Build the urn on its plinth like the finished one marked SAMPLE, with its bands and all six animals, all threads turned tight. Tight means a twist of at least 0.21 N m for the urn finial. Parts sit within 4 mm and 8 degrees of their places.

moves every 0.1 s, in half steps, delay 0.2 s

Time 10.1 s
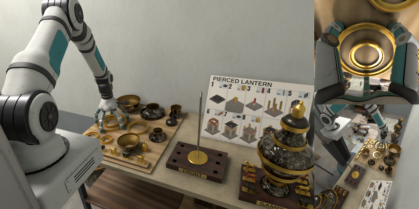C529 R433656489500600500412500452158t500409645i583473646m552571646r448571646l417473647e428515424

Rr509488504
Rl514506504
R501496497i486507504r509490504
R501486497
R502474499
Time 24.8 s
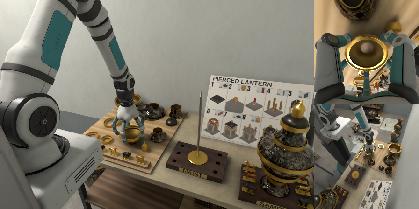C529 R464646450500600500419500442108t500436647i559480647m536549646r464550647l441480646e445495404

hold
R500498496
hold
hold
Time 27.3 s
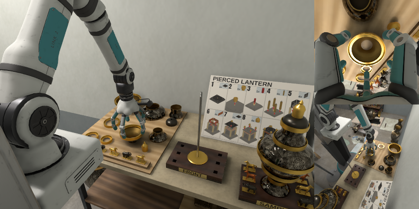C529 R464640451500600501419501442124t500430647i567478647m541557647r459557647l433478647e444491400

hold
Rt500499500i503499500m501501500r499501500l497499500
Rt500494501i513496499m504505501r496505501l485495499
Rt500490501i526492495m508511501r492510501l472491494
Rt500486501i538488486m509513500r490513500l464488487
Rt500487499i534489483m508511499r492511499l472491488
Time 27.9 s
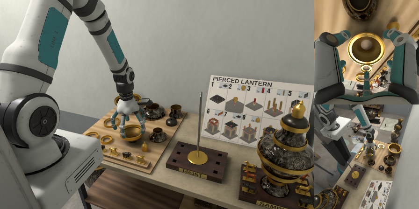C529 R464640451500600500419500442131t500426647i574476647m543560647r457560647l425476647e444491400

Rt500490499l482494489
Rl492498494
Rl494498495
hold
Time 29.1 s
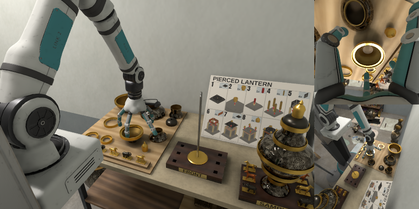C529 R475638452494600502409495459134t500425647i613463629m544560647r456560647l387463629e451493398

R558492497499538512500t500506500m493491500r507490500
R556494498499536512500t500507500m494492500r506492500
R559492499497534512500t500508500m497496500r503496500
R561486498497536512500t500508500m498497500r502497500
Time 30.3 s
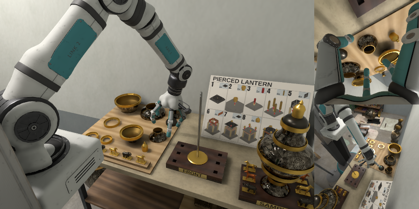C529 R505634451474596508408473527097t500442647i613464629m533545647r467545647l391465633e471503396

R499514498
Rl496499496
hold
hold
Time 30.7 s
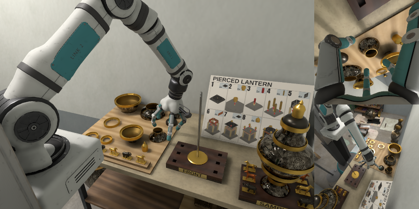C529 R506639451474596508408473528096t500444647i613464629m533545647r467545647l391465633e472505397

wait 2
R497498499
hold
R497498499
hold
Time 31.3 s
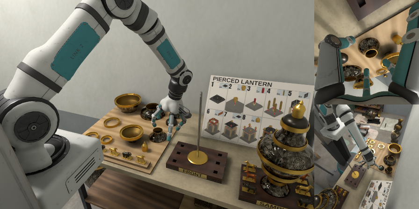C529 R505639452474596508408473528096t500444647i613464629m533545647r467545647l391465633e472504397

hold
R497520499501500502500
R497542499
R497554499
R499550498
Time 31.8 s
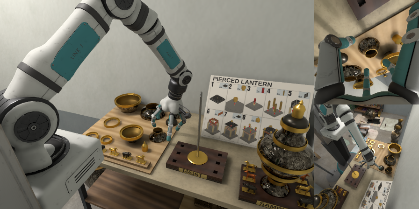C529 R505642452473596508408472527096t500444647i613464629m533545647r467545647l391465633e474507398

R499540498
R499526498
R499512498
hold
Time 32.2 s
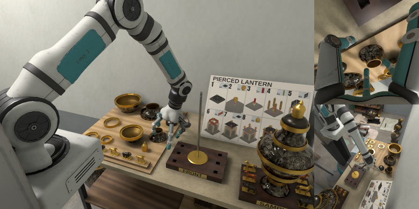C529 R505652452473596508408472527096t500444647i613464629m533545647r467545647l391465633e476513401

hold
Rt500502500m499498500r501499500
Rt500505500m497496500r503496500
hold
Rt500505500m497496500r503496500
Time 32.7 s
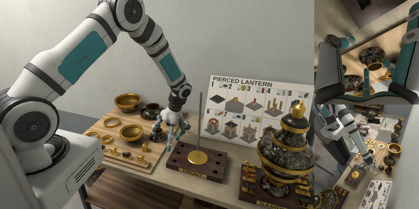C529 R505653452473596508408472527094t500445647i613464629m532545647r467545647l391465633e476513401

Rt500505500m497496500r501500500
Rt500502500i499500501m499498500r502499500l497499497
Rt500502499i497501503m498498499r502498499l499500499
Rt500503499i496501504m497497499r504496499l501500500
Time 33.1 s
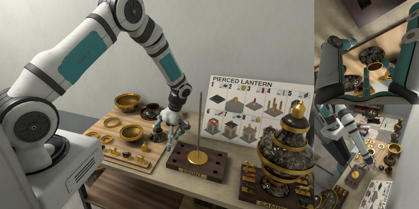C529 R505653452473596508408472528085t500451647i613464629m530541647r469542647l391465633e476513401

Ri495502505l501500501
Ri494502505r503497500
Rl499500499
hold
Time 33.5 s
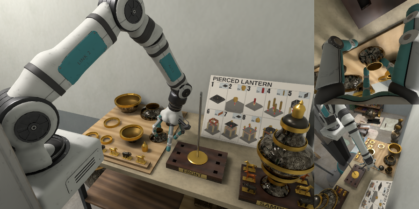C529 R505653452473596508408472528081t500454646i609465633m530539646r470540646l394466636e476513401

Ri497501502
Ri497501502l502501501
R499496498l503501502
R499486498l504501503
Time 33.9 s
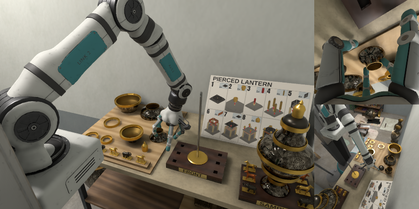C529 R505653452473596508408472527081t500454646i603467637m530539646r470539646l394466635e476513401

R499474498l503501502
R499462498
R499458498
R499470498
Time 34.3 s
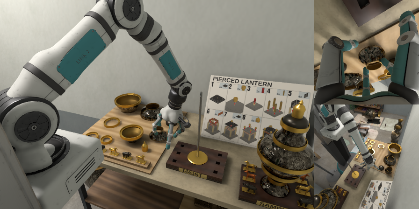C529 R505648452473596508408472528080t500454646i602467638m530539646r470538647l398467638e475510400

hold
hold
hold
hold
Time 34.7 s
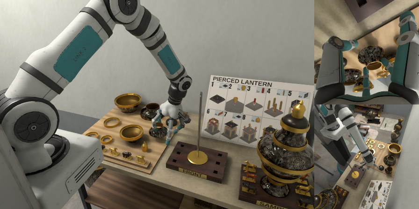C529 R505645452473596508408472528080t500454646i602467638m530539646r470538647l398467638e474508399

hold
R502474495499506498500
R505448487499512498500
R509418472497528495500
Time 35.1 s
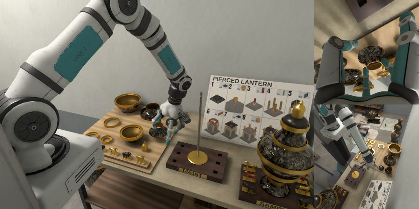C529 R505643451474596508408472529080t500454646i602467638m530539646r470538647l398467638e473507398

R514402456497544493500
R520390444496554491500
R522388439496560491500
R524388438498562492500
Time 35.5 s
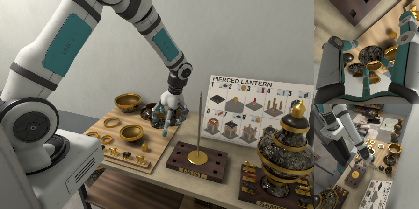C529 R508624443482598513419478555080t500454646i602467638m530539646r470538647l398467638e465492386

R525390437499562494500
R527392436499558494500
R529392435502554495500
R525390437503552496500
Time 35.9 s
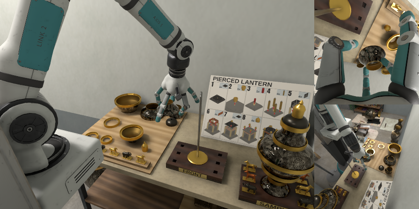C529 R514600430495598518450482585080t500454646i602467638m530539646r470538647l398467638e452479370

R524388438504550500500
R524390438508550503500
R530396437511552504500
R542416436512554506500
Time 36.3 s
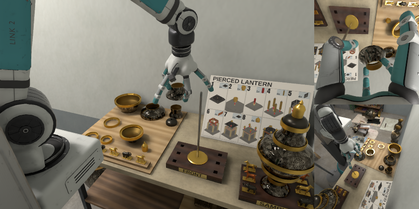C529 R520577417503597522486478597080t500454646i602467638m530539646r470538647l398467638e438473357

R553440435510552506500
R551472445508540507500
R539500461504526505500
R520522482501514502500
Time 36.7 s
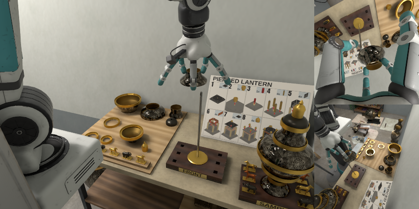C529 R530564404508596528522471593080t500454646i602467638m530539646r470538647l398467638e434472352

R506530495
R499522498500500500500
hold
hold
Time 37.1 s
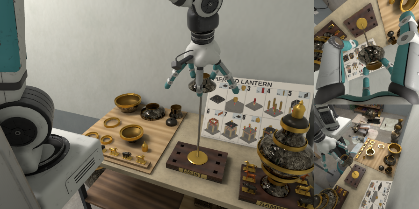C529 R533569402509596528528471592080t500454646i602467638m530539646r470538647l398467638e437473353

hold
hold
R496520502
R496546502502500499500
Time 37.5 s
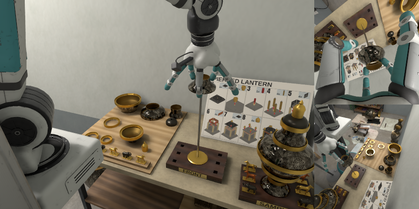C529 R533569402509596528528471592080t500454646i602467638m530539646r470538647l398467638e437473353

R496574502
R500590500
R500600500
R500602500
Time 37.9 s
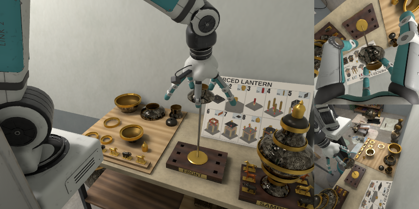C529 R532584403509596528528470591080t500454646i602467638m530539646r470538647l398467638e443474355

R499600498
R499600498
R499600498
R497600499
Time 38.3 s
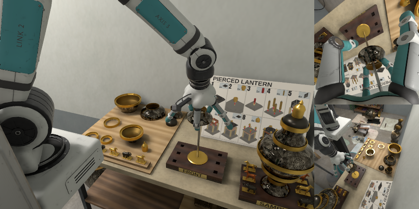C529 R533606403509596528528471591080t500454646i602467638m530539646r470538647l398467638e455478359

R497600499
R499600498
R499594498
R499586498
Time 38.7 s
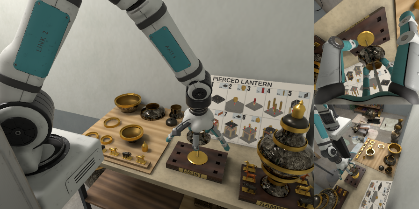C529 R532628403509596528528471592080t500454646i602467638m530539646r470538647l398467638e470486365

R497568499
R497546499
R499520498
R499504498
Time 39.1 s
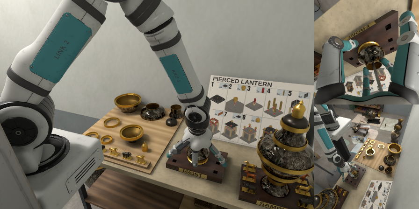C529 R533643403509596528528471592080t500454646i602467638m530539646r470538647l398467638e480495368

hold
hold
hold
hold
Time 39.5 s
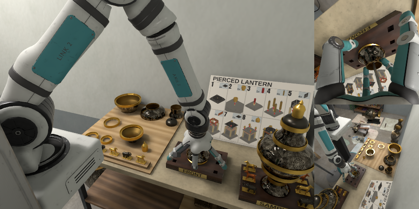C529 R533644403509596528528471592080t500454646i602467638m530539646r470538647l398467638e480495368

R498504496
R497510495
R497512495
R498512496
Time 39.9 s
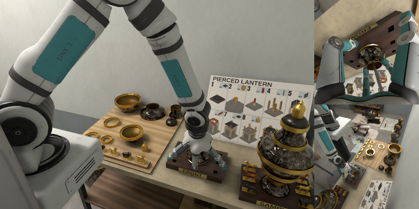C529 R533646402509596528528471591080t500454646i602467638m530539646r470538647l398467638e481496368

R500510500
R499508503
hold
hold
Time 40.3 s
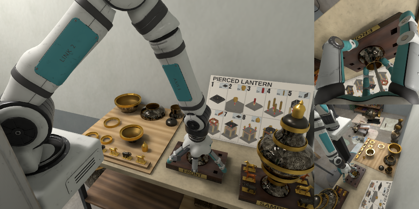C529 R533648402509596528528471591080t500454646i602467638m530539646r470538647l398467638e483498369

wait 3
R498498496l499499499
R497498495t500498500i505498497m498501500r502501500l495498496
Rt500495501i509497493m500503500r500503500l491497493
R496498495t500496501i510497492m499502500r501502500
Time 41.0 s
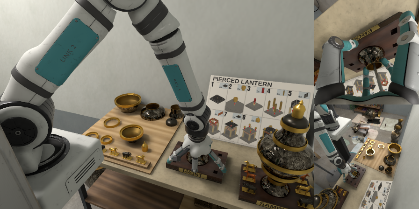C529 R533648402509596528528470591080t500454646i602467638m530538646r470538647l398467638e483498369

R497498495t500494501m501504501r499504500l494498495
R497498495t500498500r501503500l496499496
Rt500495500m502505500r499505500
R498498496t500499500m501502500r500502500
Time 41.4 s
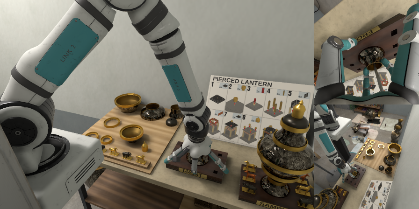C529 R532648401509596528528470591088t500449647i612464630m531542647r469542647l390464631e483498369

R497498495t500496500m502503500r497504500l499500500
Rt500498500m501500500r499501500
R498496496t500495500m503503500r497503500
Rt500493500m504505500r496505500
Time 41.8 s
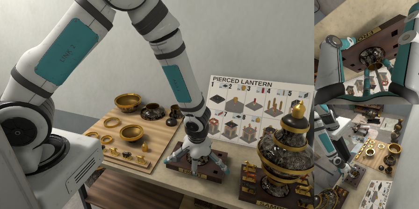C529 R532648401509596528528470591094t500445647i613464629m532545647r468545647l387463628e483498368

hold
hold
hold
Rt500498500m501502500r499501500
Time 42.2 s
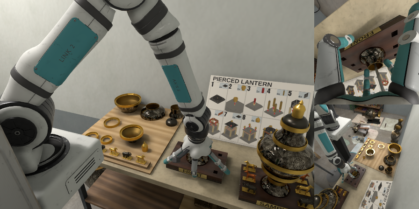C529 R532648400509596528528470591107t500438647i613464629m536550647r464550647l387464629e482497368

Rt500497500m502503500r498502500
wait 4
R496476491
R493456481
R486442462
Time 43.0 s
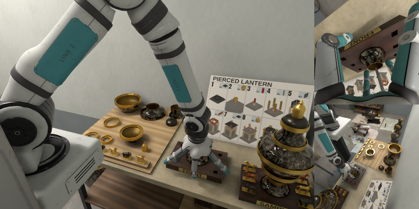C529 R532647400509596528528471591113t500435647i613464629m538552647r462552647l387464629e481496367

R480444443
R478452431
R476464432t500499500r499501500
R472476456497496499500
